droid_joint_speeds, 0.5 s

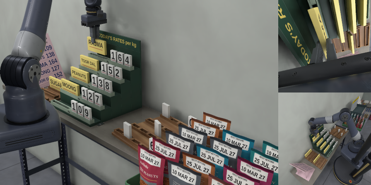R joints -41 39 62 1 79 114, 463 348 278, 0 1 -100, -96 -29 0, 11. Torso joints 498. Base. Camera -165 -1448 762, 40 84 -37, 90 -43 -2

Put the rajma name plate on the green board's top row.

[0.03, 0.01, 0.02, 0.00, -0.03, -0.03, 1.00, 0.000, 0.000, 0.000, 0.000]
